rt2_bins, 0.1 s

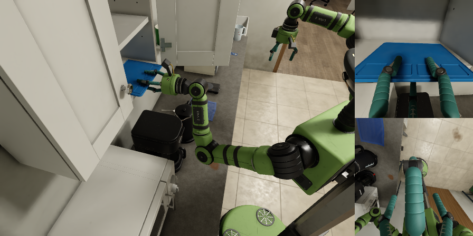R 508 -213 1403, 0 0 -100, 0 -100 0, 102. L 591 474 1460, 75 66 -7, 60 -62 50, 61. Camera -90 675 1966, 61 -31 -73, -47 -88 -2

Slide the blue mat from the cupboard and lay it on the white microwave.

0 128 128 128 128 128 128 0 126 126 133 132 125 126 104
